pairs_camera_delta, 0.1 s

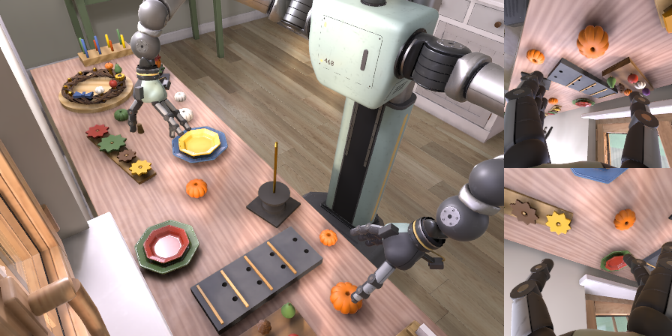R -288 -111 1068, -3 92 40, 95 15 -27, 110, tips 0 -65 145, 23 103 129, 0 63 147, -23 103 129. L 230 202 778, -52 51 69, -29 65 -70, 126, tips 0 76 145, 23 -74 147, 0 -74 147, -23 -74 147. Base. Camera 839, -1 -73 -68

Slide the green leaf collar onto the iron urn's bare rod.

R: position x=-40 y=-2 z=+38 rotation rx=-3.0 ry=-3.9 rz=-2.0 grip=+1 thumb thumb_x=+0 thumb_y=+1 thumb_z=+0 index index_x=+0 index_y=+0 index_z=+0 middle middle_x=+0 middle_y=+1 middle_z=+0 ring ring_x=+0 ring_y=+0 ring_z=+0 | L: position x=+0 y=+0 z=+0 | base forward=+0 left=+0 turn_left=+0.0
